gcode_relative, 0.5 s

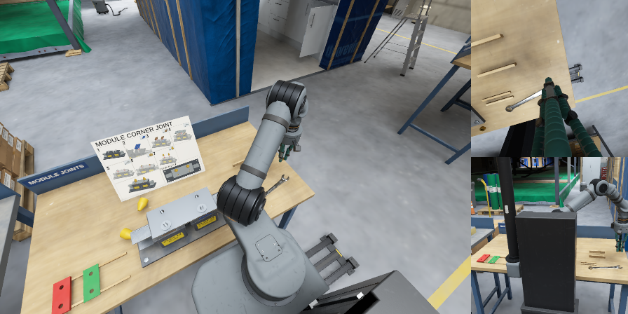R 450 -369 908, 1 -1 -100, 45 -90 2, 18. Base. Camera 9 132 1635, 58 -31 -76, -47 -88 0

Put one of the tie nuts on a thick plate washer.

G91 G1 X0.3 Y0.7 Z86.0 A0.0 B0.0 C0.0 S10.4
